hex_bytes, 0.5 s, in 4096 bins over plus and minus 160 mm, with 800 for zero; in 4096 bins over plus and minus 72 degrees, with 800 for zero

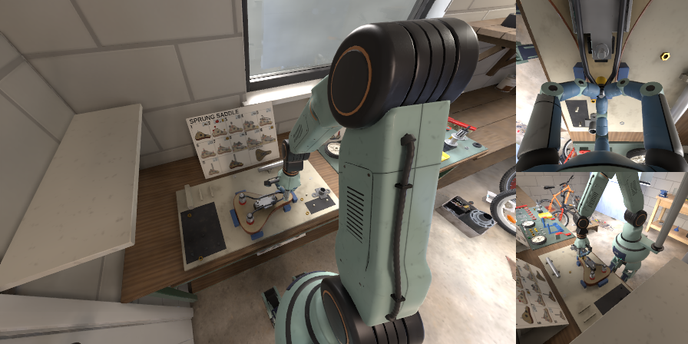R 117 626 395, 0 100 -1, 15 1 99, 9, tips 0 -13 133, 11 6 132, -12 6 132. Base. Head -22 51. Camera 709, 0 77 63, 100 0 0

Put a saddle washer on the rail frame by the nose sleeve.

800800800800800800E048007B880F8568318157AD82A816800800800800800
